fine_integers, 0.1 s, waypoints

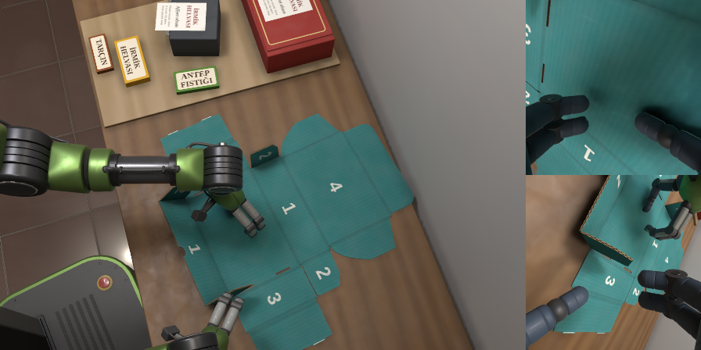R 439 -231 111, 50 45 -74, 58 46 67, 45, tips 0 -32 130, 12 31 131, -12 31 131. L 558 -59 14, 14 -46 -88, -24 84 -48, 42, tips 0 28 127, 12 -30 131, -12 -30 131. Base. Camera 433 -381 1208, 16 31 -94, 89 -46 0
43944,-23073,11071,11520,24361,9541,4533,0,-3192,12954,1151,3051,13086,-1152,3051,13086,55796,-5905,1446,-4177,29405,-7553,4150,0,2824,12666,1151,-3036,13084,-1152,-3037,13084,0,0,0

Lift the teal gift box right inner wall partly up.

43788,-26528,10816,14166,22378,8225,4541,0,-3240,12945,1151,3085,13095,-1152,3085,13095,55600,-5839,-164,-4134,29359,-7918,6160,0,5374,13361,1151,-3082,13007,-1152,-3083,13007,18,-17,1
